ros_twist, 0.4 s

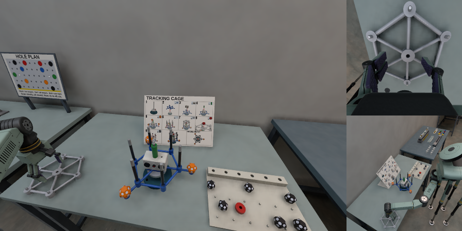R 724 435 50, 0 0 -100, 93 -37 0, 85. Base. Camera 242 -22 581, 81 -21 -55, -25 -97 0

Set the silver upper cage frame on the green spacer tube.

twist: {linear: {x: 0.002, y: 0.000, z: -0.081}, angular: {x: 0.00, y: 0.00, z: 0.00}}
gripper: {position: 0.085}
cmd_vel: {linear: {x: 0.000, y: 0.000}, angular: {z: 0.000}}
